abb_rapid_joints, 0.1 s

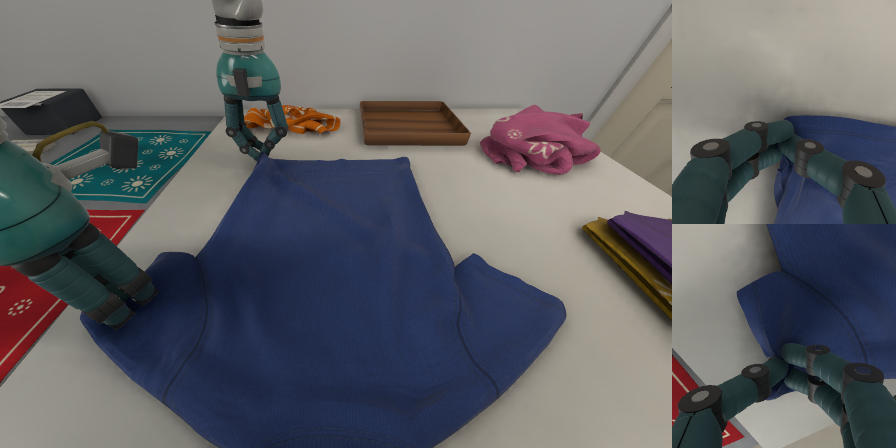R joints 91 -6 -83 71 -98 82 32, 299 200 839, -2 -3 -100, -46 -89 4, 0, tips 0 -6 142, 12 6 145, -12 7 145. L joints 87 28 -87 48 -87 74 -52, 592 134 835, 2 5 -100, -1 -100 -5, 0, tips 0 5 143, 12 -1 143, -12 -8 146. Torso joints 487. Base. Head 0 45. Camera 189 0 1046, 71 0 -71, 0 -100 0
T_ROB_R: MoveAbsJ [91.2,-6.2,-82.8,70.6,-98.1,81.9,32.3], vmax, fine, tool0;
T_ROB_R: g_MoveTo 0.0;
T_ROB_R: Set_thumb [0.0,-6.0,142.3];
T_ROB_R: Set_index [11.5,6.0,144.8];
T_ROB_R: Set_middle [-11.5,7.2,144.8];
T_ROB_L: MoveAbsJ [86.6,27.8,-87.3,48.2,-87.2,74.5,-52.4], vmax, fine, tool0;
T_ROB_L: g_MoveTo 0.0;
T_ROB_L: Set_thumb [0.0,4.5,143.0];
T_ROB_L: Set_index [11.5,-1.0,143.3];
T_ROB_L: Set_middle [-11.5,-8.5,146.0];
Set_torso [486.9];
Set_base [0.0,0.0,0.0];
Set_head [0.0,45.1];

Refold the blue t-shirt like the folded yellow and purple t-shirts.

T_ROB_R: MoveAbsJ [91.1,-3.8,-82.1,74.4,-98.4,81.1,32.3], vmax, fine, tool0;
T_ROB_R: Set_thumb [0.0,2.0,137.9];
T_ROB_R: Set_index [11.5,-1.2,141.5];
T_ROB_R: Set_middle [-11.5,-0.6,141.4];
T_ROB_L: MoveAbsJ [87.1,28.3,-88.0,50.2,-88.3,74.1,-50.4], vmax, fine, tool0;
T_ROB_L: Set_thumb [0.0,-4.6,138.5];
T_ROB_L: Set_index [11.5,2.7,141.3];
T_ROB_L: Set_middle [-11.5,4.0,140.9];
Set_base [0.1,0.0,0.0];
